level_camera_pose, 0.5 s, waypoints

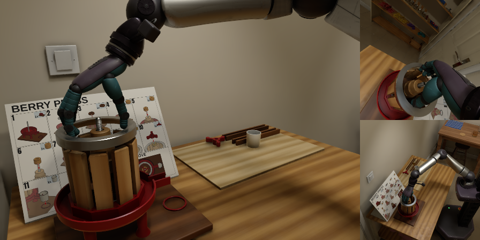R -161 149 462, 0 100 -1, -91 -1 -40, 80, tips 9 -3 124, 22 97 125, 4 88 125, -13 95 122, -27 90 109. Base. Camera 402, -1 29 96, 100 3 0
R460537366500600499409499460080t500500500i500500500m500500500r500500500l500500500 B500500500

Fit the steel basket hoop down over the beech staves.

R460532366499600498409498459093t500491498i498508498m500501500r499508499
